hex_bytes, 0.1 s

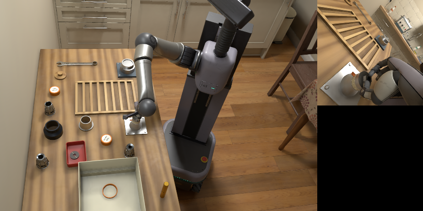R 48 1090 866, 0 100 0, -17 0 98, 7, tips 14 25 90, 15 50 92, 6 38 53, -8 36 47. Base. Camera 1164, 10 75 65, 99 -13 0

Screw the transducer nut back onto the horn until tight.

7F88008017F380CAA8FFF800800800800800800800800800800800800800800800
